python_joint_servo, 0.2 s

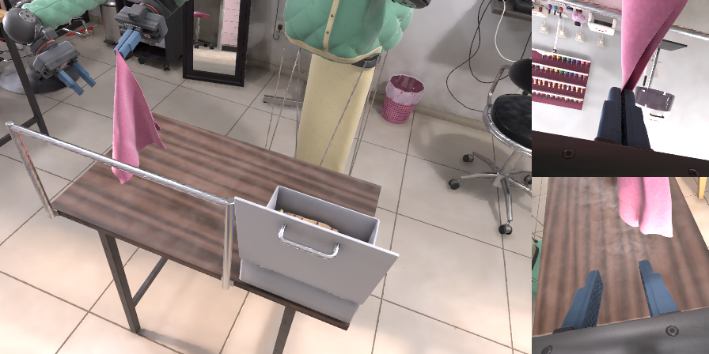R joints 63 53 -63 79 123 -86 -86, 837 -349 1038, -21 74 -64, 96 28 0, 40. L joints 121 -4 -128 101 51 -85 -49, 826 -163 1208, 91 27 -31, -29 96 0, 2. Torso joints 780. Camera 1330 587 1653, -62 -38 -69, -60 80 10
right.servo_j([1.095, 0.919, -1.101, 1.375, 2.149, -1.499, -1.498])
right.gripper.move(0.040)
left.servo_j([2.113, -0.073, -2.230, 1.764, 0.886, -1.492, -0.854])
left.gripper.move(0.002)
torso.move(0.780)

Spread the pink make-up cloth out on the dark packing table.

left.gripper.move(0.004)
